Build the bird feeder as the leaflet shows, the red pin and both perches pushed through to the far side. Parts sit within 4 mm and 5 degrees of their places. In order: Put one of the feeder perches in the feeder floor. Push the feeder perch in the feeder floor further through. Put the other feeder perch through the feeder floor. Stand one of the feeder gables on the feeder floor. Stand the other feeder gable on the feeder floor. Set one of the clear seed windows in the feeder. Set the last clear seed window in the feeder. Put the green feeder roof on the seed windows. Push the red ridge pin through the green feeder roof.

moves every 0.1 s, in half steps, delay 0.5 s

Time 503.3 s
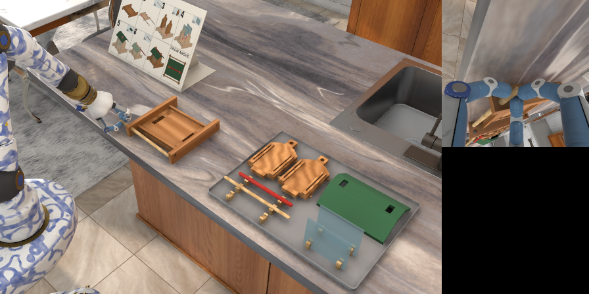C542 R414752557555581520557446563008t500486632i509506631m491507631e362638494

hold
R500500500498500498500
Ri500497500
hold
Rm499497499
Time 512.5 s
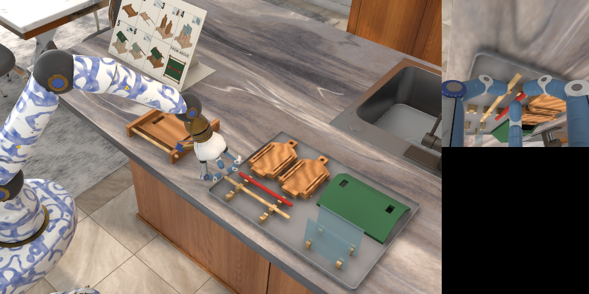C542 R497747494536593502566474571024t500480633i517510633m483510633e407646471

hold
Rt500503500i497499500m503498500
Rt500506500i496497500m505497500
Ri496497500
Rt500505500i496497500m505497500
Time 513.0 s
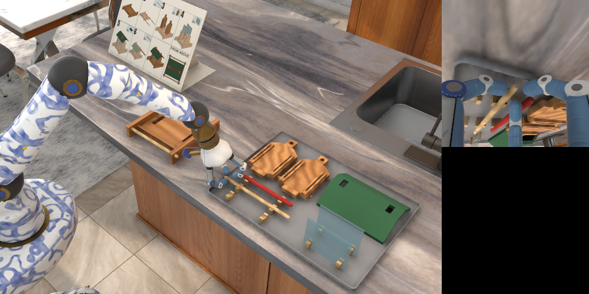C542 R500754495535594501566474571024t500480633i517510633m483510633e412651473

Rt500499500i495498500m505497500
Ri495498500m501499499
Rt500502498i499499499m502498498
Rt500506496i497498496m504497496
Rt500508496i496497496m505496496
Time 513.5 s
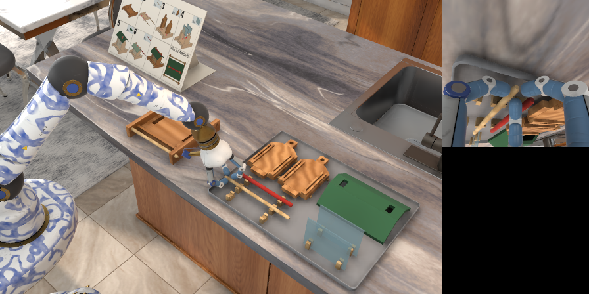C542 R500754495535594502566474571015t500485633i514508633m487508633e412651473

Rt500506497
Ri497496497
Rm503495497
R500498500
R500492500
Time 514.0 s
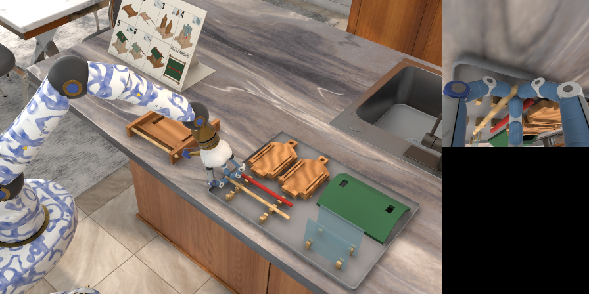C542 R500754495535594502566474571011t500484633i510506633m490507633e412651473

R500482500
R500468498
R500458498m502494497
R500456500
R498462500
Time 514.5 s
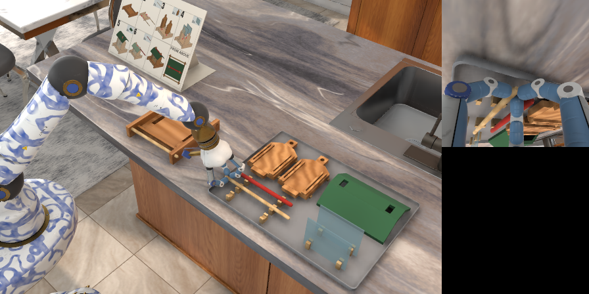C542 R500754495535594502566474571008t500486632i509506631m492507632e412651473

R500476500t500506497i499495498
R500490500
hold
hold
R487500517498498498500
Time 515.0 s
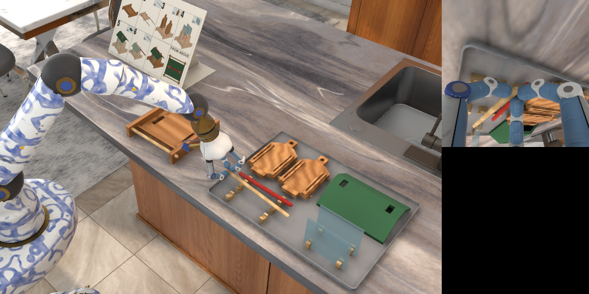C542 R500746495535594502566474571008t500486632i509506631m492507632e409648472

R475500536495496497500
R456500562493494493500
R441500582492494491500i499495499m501493497
R428500599496496491500
R420500608500496492500
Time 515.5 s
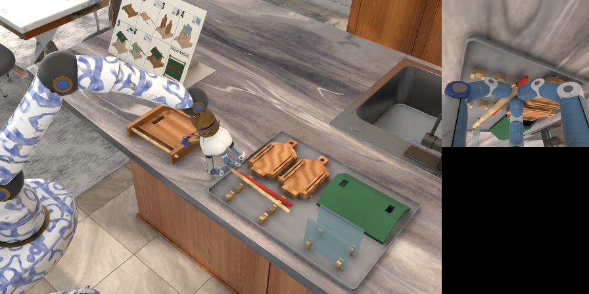C542 R500743495535594502566474571008t500486632i509506631m492507632e408647471

R416500609505498493500
R418498609509500494500
R418498609509500494500
R416500609509500494500
R416500609509500494500
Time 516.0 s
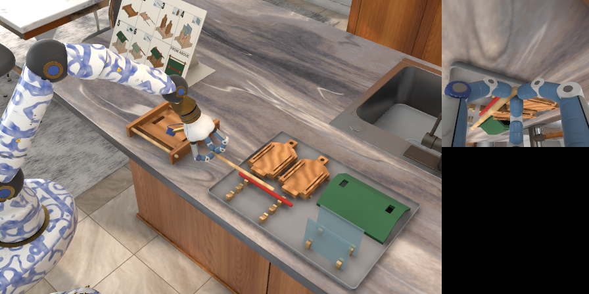C542 R487743512541591499561474575008t500486633i509506632m492506632e398644481

R418500609509498494500
R419498611509498492500
R417498611509500492500
R416498609509500494500
R416500609509500494500
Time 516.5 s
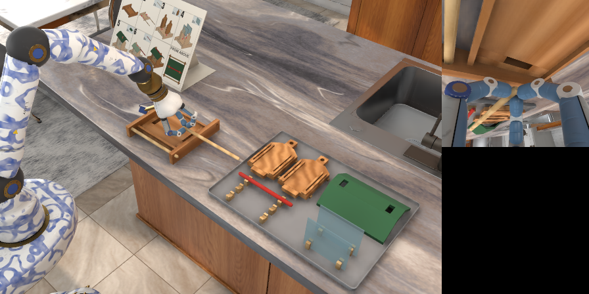C542 R467742538546588504559466574008t500486633i509506632m492506632e385642491

R416500609509500492500t500506496i498494497
R416498609509498492500
R417496611509498492500m502493496
R418498609509500492500t500507496i498494497
R421502602507500494500m503493496
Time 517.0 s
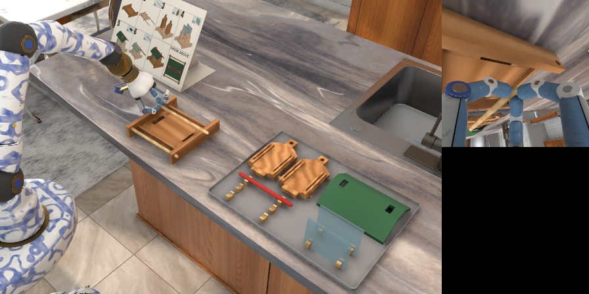C542 R442742569552585511556456571008t500486633i509506632m492506632e373645503

R426506595507498494500t500508495i498494496m503492495
R433512583
R441518571504498497500i498494497
R458518552
R470514535
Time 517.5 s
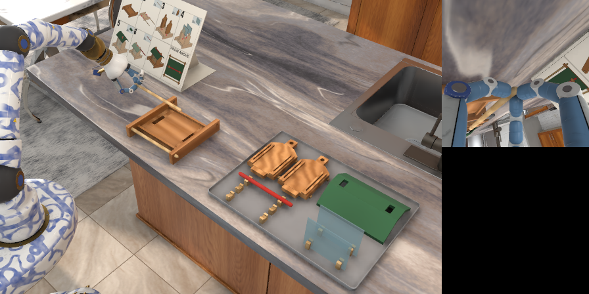C542 R422742595557581516553449568008t500485633i509505631m492506632e362656517

R485508517502500500500
hold
hold
hold
hold
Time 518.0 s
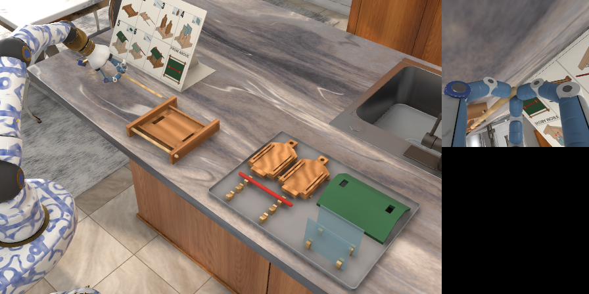C542 R404745617559578518552445566007t500485633i509505631m492506632e355671529

R510508508500498500500
R518518519
R523526524500496500500
R523526524500496502500
R521518512
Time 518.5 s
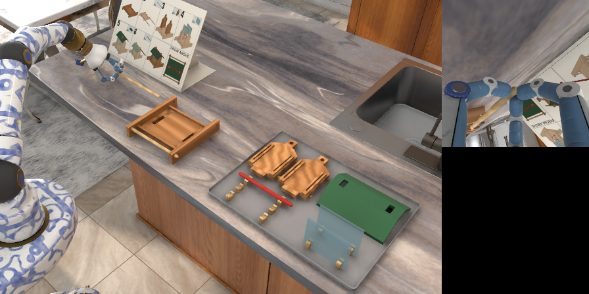C542 R401747620559578519552445565008t500485633i509505631m492506632e355674530

R517512503500498500500
R512504498
R505502497
hold
hold
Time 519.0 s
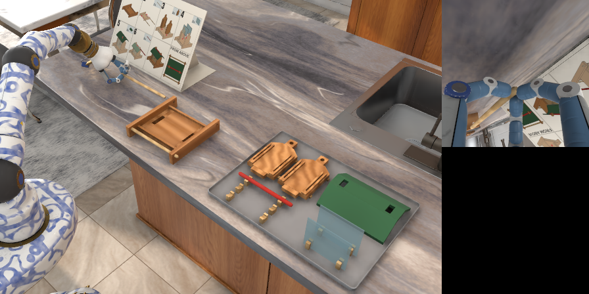C542 R405751624559579520551445567008t500485633i509505631m492506632e358681533

hold
hold
R501498496500500502500
R506498491
R514498487
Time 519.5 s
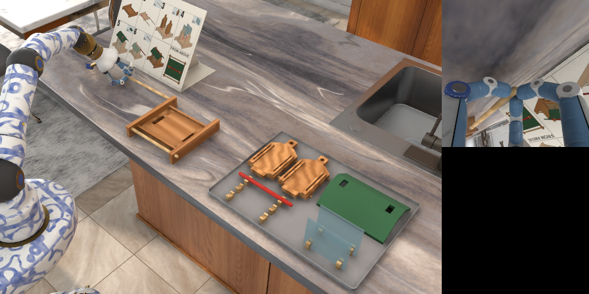C542 R407753625558579521550445567008t500485633i509505631m492506632e360681534

R516502487
R514500487
R509498492
hold
hold
hold
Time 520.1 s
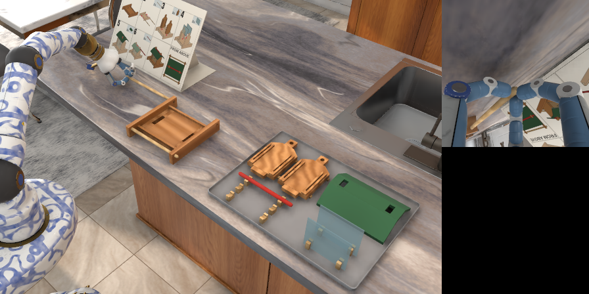C542 R409753623558579521551445567008t500485633i509505631m492506632e360679533

R512500487i499495498m502493496
R526502476t500507495m501494497
R540500465i500496499
R548500457t500506496m500495498
R551498453i500497499
R551500453
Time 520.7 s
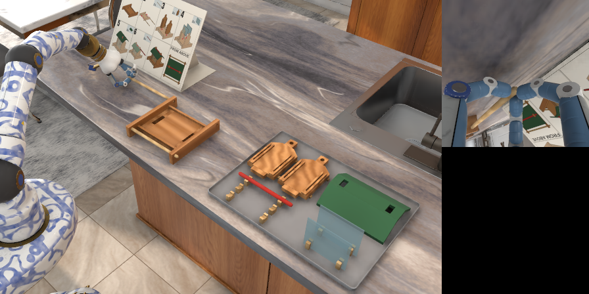C542 R411753622558579521551445567008t500485633i509505631m492506632e361677532

R551500453
R551500453t500505497
R551500453m499496499
R551500453
R549500453498500500500i500497500
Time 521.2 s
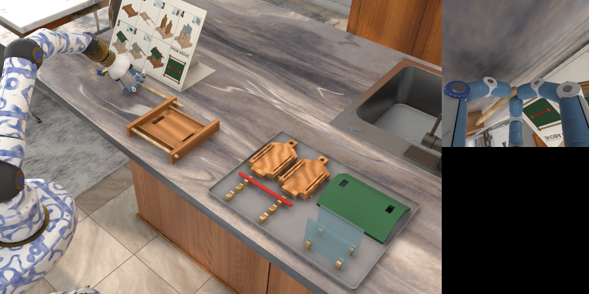C542 R421753613558579521550445567008t500485632i509505631m492506632e364670528

R548500453
R540500465
R529500474
R516500487
R507500493
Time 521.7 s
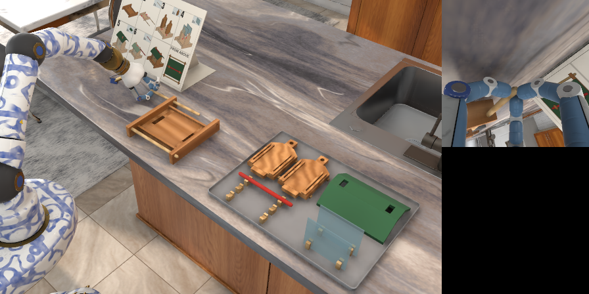C542 R435754601558579521550445567008t500485632i509506631m492506632e369663523

hold
hold
hold
R504496497505500505500
R507494494510500510500
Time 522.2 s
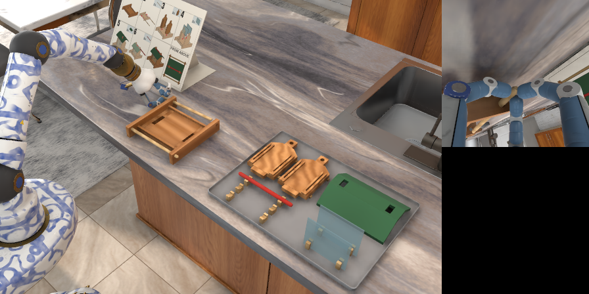C542 R444754593558579521550445567008t500485632i510506632m491507632e373660519

R505494493508500509500t500504498i500497498m499496499
R502498498505500505500
hold
Ri500498499
hold
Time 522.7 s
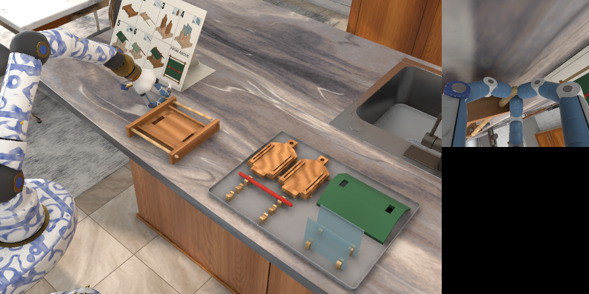C542 R445754593557579522551445566008t500486632i510506632m491507632e374660519

hold
R500500498498498498500
R498500498498496498500
R498500498498496498500
hold
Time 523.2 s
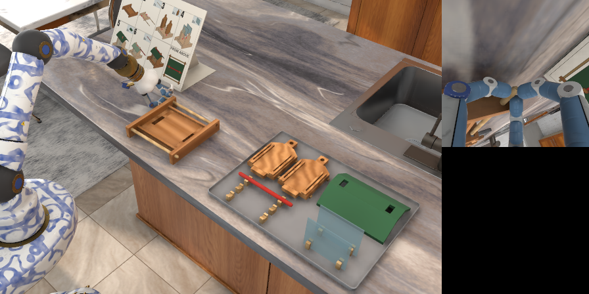C542 R445753592553581525554445564009t500485632i510506632m491507632e376658517

hold
hold
R502500498500498498500
R505500495
R507500494
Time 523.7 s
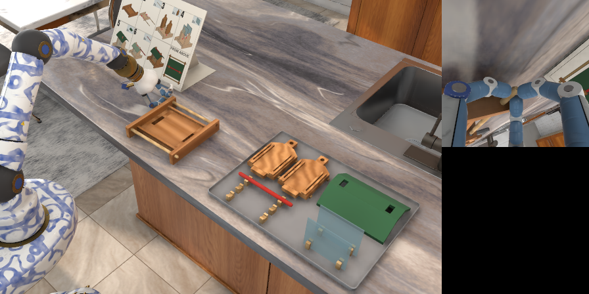C542 R445753592554581525551445566009t500486632i510506632m491507632e376658516

R507500494
hold
hold
hold
R498500498500498500500
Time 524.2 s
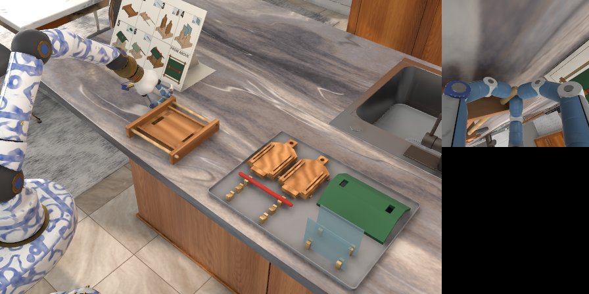C542 R445753592554580526550445567009t500486632i510506632m491506632e376658516

R498500498500496500500
R502500498500496500500
R505500495
R505500495
hold
hold
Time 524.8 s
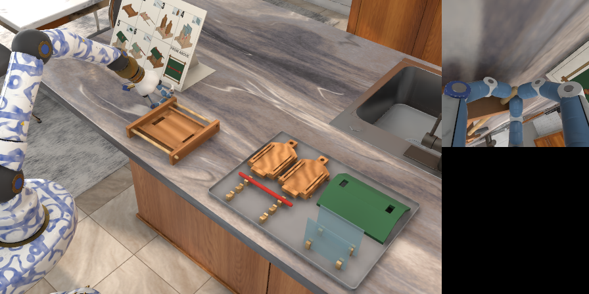C542 R446753591554580526550445567009t500486632i510506632m491506632e376658516

hold
R502500500490498492500
R504500497481494486500t500503499m499497499e489514517
R502500500474494481500
R502500498471494477500m500498499
R500500500473494479500i501498500
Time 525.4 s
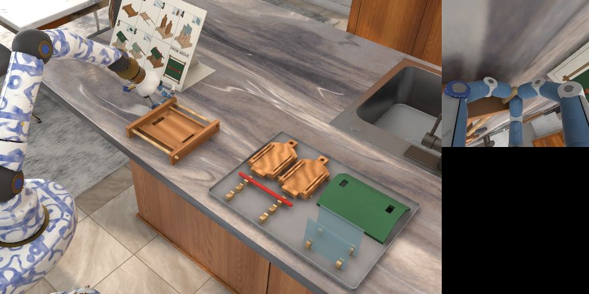C542 R447753590553580527549445568009t500486632i510506632m491506632e377657515

R502500500478494482500
R502500500486496491500
hold
hold
hold
